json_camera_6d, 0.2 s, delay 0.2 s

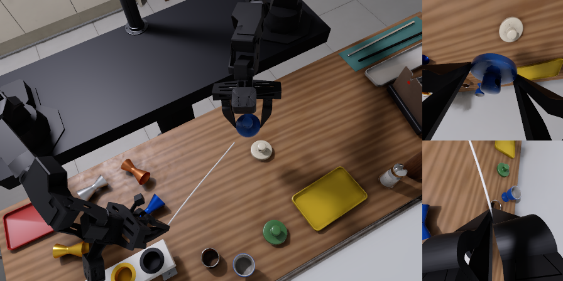R -98 184 662, 72 30 62, 61 15 -78, 1. L 88 -40 768, 10 78 62, 99 0 -16, 59. Camera 826, -7 -46 -88
{"right": {"position": [-0.098, 0.184, 0.662], "rotation": [0.327, -0.942, 0.072, 0.610, 0.152, -0.778], "gripper": 0.001}, "left": {"position": [0.088, -0.040, 0.768], "rotation": [0.129, -0.629, 0.767, 0.986, 0.003, -0.164], "gripper": 0.059}}

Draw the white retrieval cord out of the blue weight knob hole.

{"right": {"position": [-0.097, 0.181, 0.663], "rotation": [0.328, -0.942, 0.067, 0.614, 0.159, -0.773], "gripper": 0.000}, "left": {"position": [0.092, -0.038, 0.769], "rotation": [0.129, -0.629, 0.767, 0.986, 0.003, -0.164], "gripper": 0.055}}
